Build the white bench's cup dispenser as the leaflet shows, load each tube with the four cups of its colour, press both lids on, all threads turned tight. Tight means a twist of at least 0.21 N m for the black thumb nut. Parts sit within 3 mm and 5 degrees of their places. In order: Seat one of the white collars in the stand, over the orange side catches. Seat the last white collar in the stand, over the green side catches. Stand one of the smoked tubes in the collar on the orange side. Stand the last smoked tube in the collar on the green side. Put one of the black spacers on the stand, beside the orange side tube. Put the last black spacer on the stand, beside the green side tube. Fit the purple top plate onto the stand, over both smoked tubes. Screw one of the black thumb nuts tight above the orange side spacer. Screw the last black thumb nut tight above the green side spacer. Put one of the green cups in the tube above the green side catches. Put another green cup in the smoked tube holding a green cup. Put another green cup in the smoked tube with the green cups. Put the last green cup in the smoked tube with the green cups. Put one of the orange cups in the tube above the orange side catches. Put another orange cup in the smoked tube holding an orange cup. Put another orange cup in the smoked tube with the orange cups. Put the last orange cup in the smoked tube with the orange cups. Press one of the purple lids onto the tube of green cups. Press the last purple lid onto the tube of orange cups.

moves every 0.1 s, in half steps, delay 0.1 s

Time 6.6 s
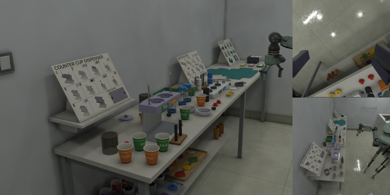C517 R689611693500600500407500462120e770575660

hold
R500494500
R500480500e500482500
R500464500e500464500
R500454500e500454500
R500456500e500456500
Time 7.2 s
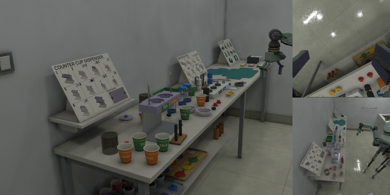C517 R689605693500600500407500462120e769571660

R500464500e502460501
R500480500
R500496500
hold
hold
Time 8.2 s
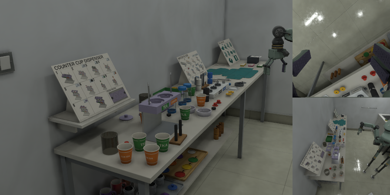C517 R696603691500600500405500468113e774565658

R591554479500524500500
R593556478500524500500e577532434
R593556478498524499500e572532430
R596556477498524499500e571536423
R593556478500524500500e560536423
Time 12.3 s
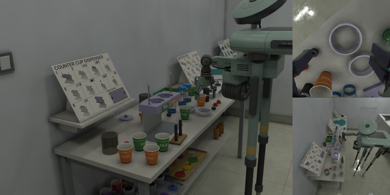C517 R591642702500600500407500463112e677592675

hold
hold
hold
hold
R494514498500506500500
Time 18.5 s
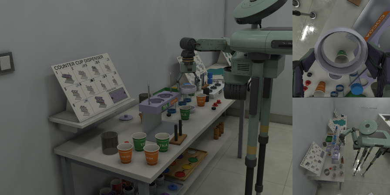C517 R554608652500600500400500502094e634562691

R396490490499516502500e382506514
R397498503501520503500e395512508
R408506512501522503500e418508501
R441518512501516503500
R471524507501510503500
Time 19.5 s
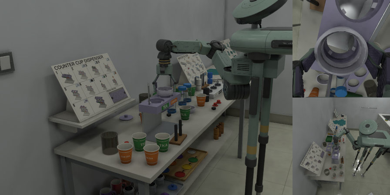C517 R524610651499600500402499521094e602564694

R501502498
R499504497
R499506497
R500510500
R500512500
R500512500
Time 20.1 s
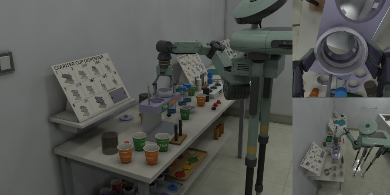C517 R524611650499600500402499521094e602565694

R501510498
R501510498
R500514500
R500512500
hold
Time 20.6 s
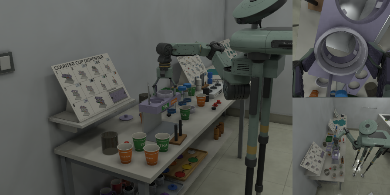C517 R524615650499600500402499521094e602566695

hold
hold
R499500502500500500513
hold
R500500500
hold
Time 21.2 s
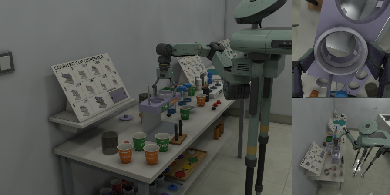C517 R524615650499600500402499521098e602566695

hold
hold
R500480500
R504462506
R523460533500504500500
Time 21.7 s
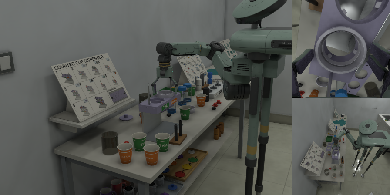C517 R524613650499600500402499521107e602566695

R541468562500508500505
R556480579498510499500
R561492584498512499500
R565506583500514500500
R566518581501516498500
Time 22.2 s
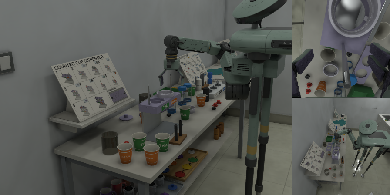C517 R536607668498600499404499529109e618568696

R569528580501516498500
R568536576501516498500e582530491
R565540572501516498500e580510479
R563544574501516498500e579498472
R556550573503518499500e566510477
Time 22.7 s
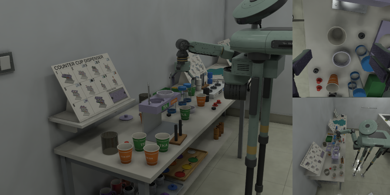C517 R554615689499600499410500543112e640575694

R551558571502520501500e552528485
R541568569500522500500
R533576568500522500500
R519582560501524498500
R509588556501526498500
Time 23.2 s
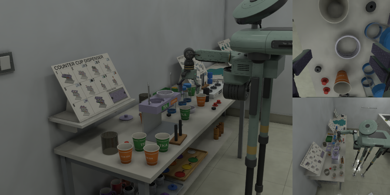C517 R565633707499600499419500559112e653582690

R505586552503524499500
R501578544502522501500
R499564528502516501500
R499544513
R498522504
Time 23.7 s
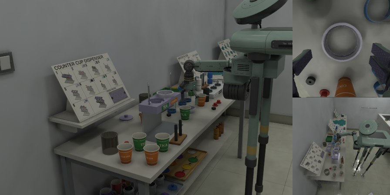C517 R566653718500600499432500573112e653592692

hold
hold
hold
R495518496
R492536492500502500500
R492540492
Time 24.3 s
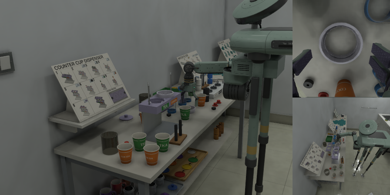C517 R566656718500600500432500573112e653594693

R497532497
R500518500
hold
hold
R500500500500500500468
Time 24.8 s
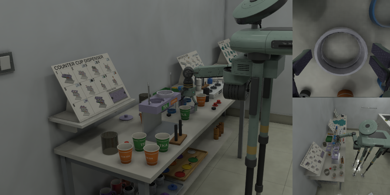C517 R565663717500600500432500573112e652597693

hold
hold
hold
hold
hold
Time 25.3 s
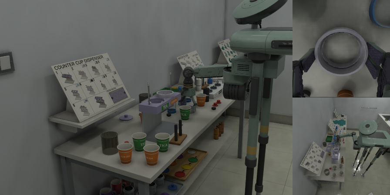C517 R565663717500600500432500573095e652597693

hold
hold
hold
hold
R501480498
R500456496
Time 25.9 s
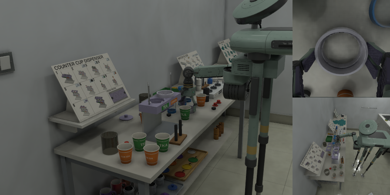C517 R565663717500600500432500573094e652597693

R500426485
R500410470500502500500
R497406449500506500500
R493412434498506499500
R490420424498506499500
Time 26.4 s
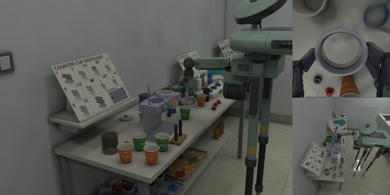C517 R565644711499600501434499575094e654587691

R487424417498508499500
R488428413498508499500
R487430412498508499500
R485432411498508499500
R485434410498510499500
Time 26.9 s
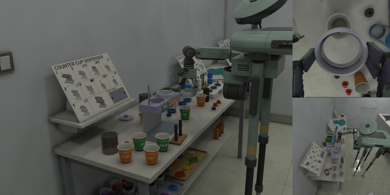C517 R562624689500600501439499579094e652574689

R484434409497510501500e474460496
R480434407497508501500e459478509
R475440409498508499500e445478514
R470444410498508499500e430482519
R462450409498508499500e423468509
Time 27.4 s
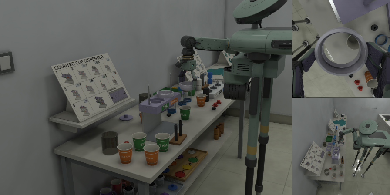C517 R557607666499600501445499584094e643564688

R451454408497508501500e408466507
R438468414497506501500e393472508
R424482421497506501500e372494512
R413500434e356516514
R406516446500504500500e372512501
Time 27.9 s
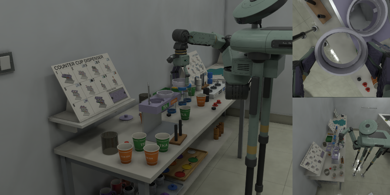C517 R543597643500600501451499587094e617557691

R401528457499502502500e381516494
R401534463e387526490
R403536468e400524485
R413538475499502502500
R444534483
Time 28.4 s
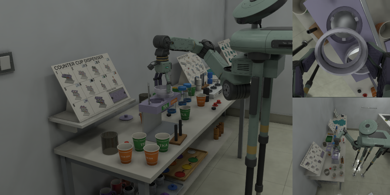C517 R518604631501600500452500588094e585562689

R473532493
R491520501
R497508501
hold
hold
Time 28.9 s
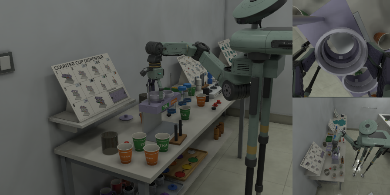C517 R510610629499600500453500588094e578564687

R500502500
R503502499
R503504499
R501508498
R500512500
R500512500
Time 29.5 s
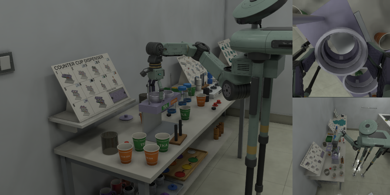C517 R511611628499600500453500588094e578564687

R500512500
R500512500
R500512500
R500512500
R500508500
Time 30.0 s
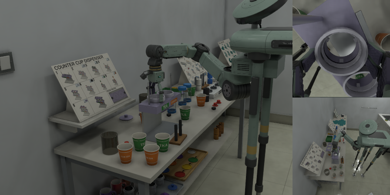C517 R511614628500600500453500588094e578566688

hold
hold
R500502500500500500513
hold
R500500500
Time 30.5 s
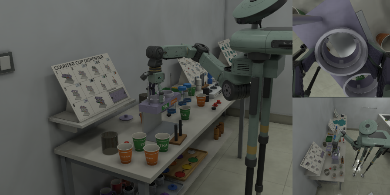C517 R511615628500600500453500588096e578566688

hold
hold
hold
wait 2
R499480502
R499462508500498500500
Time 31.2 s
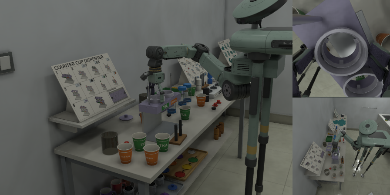C517 R511615628500600500453500588107e578566688

R497462540503486497500
R494474578505476493500
R490482598506470492500
R489486606506468492495
R490490608508468492500
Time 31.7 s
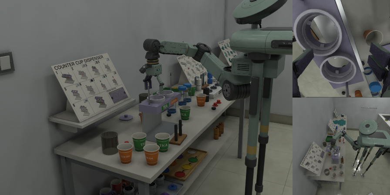C517 R509607645504600503438500578107e581566689

R489498606508468492500
R487506605509468493500
R486514607509468493500e516492502
R486520607510470496500e517488501
R486524607510470496500
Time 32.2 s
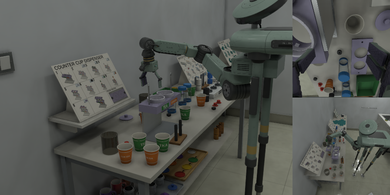C517 R506608673508599511418501557102e584569692

R484530602510472498500
R483536603510472498500
R485538600510472498500
R483542599510472498500
R481544598510474498500
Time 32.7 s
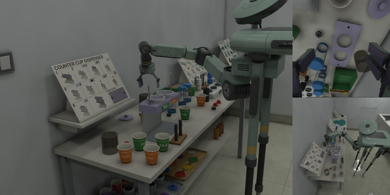C517 R502616700508598520406500535102e586573694

R482544596509474499500
R482544596511474500500
R482546596511474500500
R482544596511474500500
R482540596510474502500
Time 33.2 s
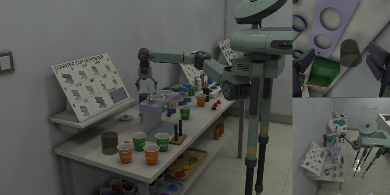C517 R497628725504596528401501512102e584579695

R481536594508476501500
R480528585508480501500
R486520561506488502500
R492512536
R494506515504498502500
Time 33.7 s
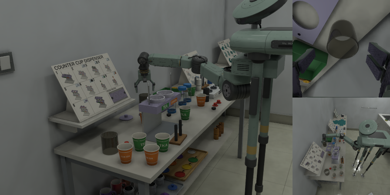C517 R494636746499594533400500496102e579585695

hold
hold
R500500500
R499504502
R500516506
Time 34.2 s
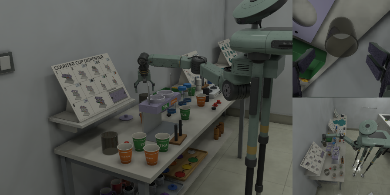C517 R493636747498594534400500495102e579586695

R498532510
R498548516
R499556519
R499548517
R499532513
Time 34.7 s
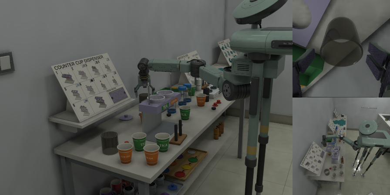C517 R493647751498594534400500495102e577591695

R498516506
hold
hold
R500498500500500500470
hold
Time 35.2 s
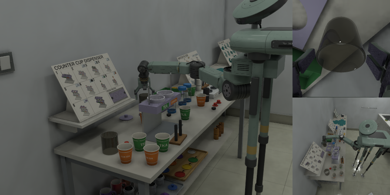C517 R492650752498594534400500495102e577593695

R500500500
hold
hold
hold
hold
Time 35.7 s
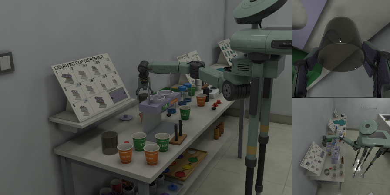C517 R492650752498594534400500495084e576593695

hold
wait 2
R501480492
R502458484
R501432470
R503422456500498500500
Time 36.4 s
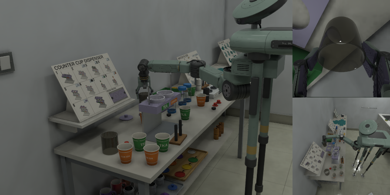C517 R493646750498594534400500495083e578591695

R507422436500494500500
R509434420498492499500
R511442410498492499500
R510444407498492499500
R512442403498494499500e522470498
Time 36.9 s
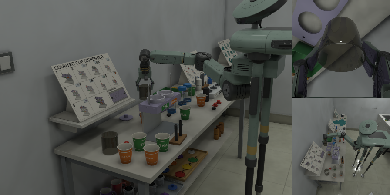C517 R494627733496594534401499490083e586579696

R513444406498496499500
R512448408
R514446404498498499500
R514446404
R516444405
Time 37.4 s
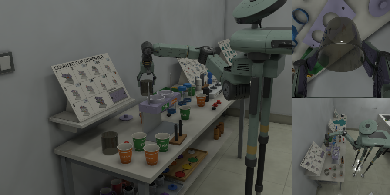C517 R498613708494594534401499486083e590571694

R516446405
R516448405
R518448404499498497500
R522450405
R528454406498496499500
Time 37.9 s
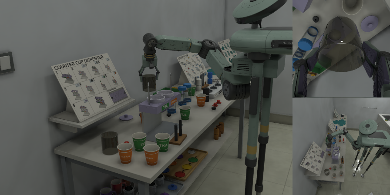C517 R502599683494594534401499485083e590561690

R536460407498494499500
R551466408498490499500
R561476415498488499500
R570486425498484499500
R568496441498484499500
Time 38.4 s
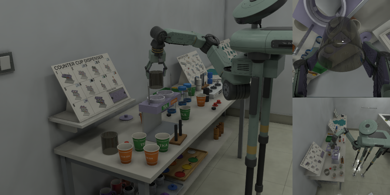C517 R514589659492594534403499478083e593553686

R547512461498490499500
R524522479499496497500
R508518492
hold
R500500500
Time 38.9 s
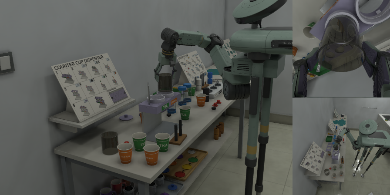C517 R524592650490594533405500470083e597554688

hold
hold
R497500503
R496504505
R497508503
R500510500
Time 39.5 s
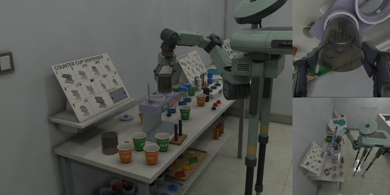C517 R524593651490594532405500470083e597554688

R500510500
R500510500497498501500
R500512500
R500512500500500500500
R500510500
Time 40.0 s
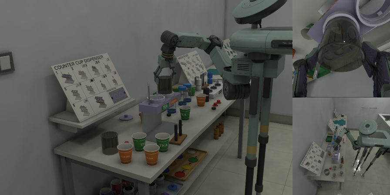C517 R524596651489594531405499469083e598556689

R500510500
R500510500
R500512500
hold
hold
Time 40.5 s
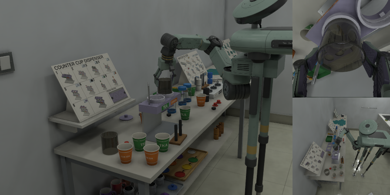C517 R524599651490594532405500470083e597557689

hold
R500502500500500500513
hold
hold
hold
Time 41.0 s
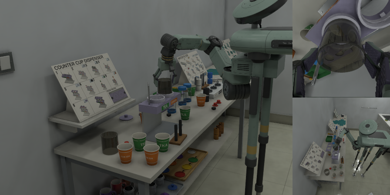C517 R524599651490594532405500470095e597557689

hold
hold
R500478500
R501458498500498500500
R504452484500490500500
R501458470500484500500
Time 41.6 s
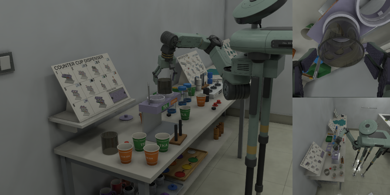C517 R524595651489594532405500469096e597556689

R467464458500484500500
R428470449500486500506
R408486445500488500500e408484455
R405504448502488501500e395514465
R412532455502488501500e404534476
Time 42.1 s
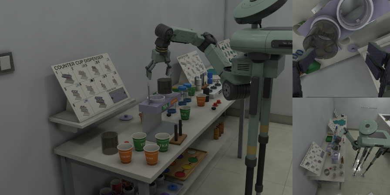C517 R512586639486594530410500457102e584551681

R423558462499488502500
R443562474499488502500
R465552485501490503500
R483532493
hold
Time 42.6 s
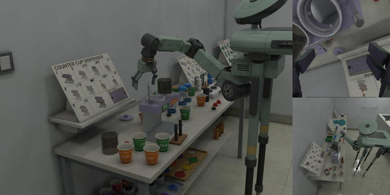C517 R495598631483594529415501448102e567558677

hold
hold
hold
B499500500
B491503501
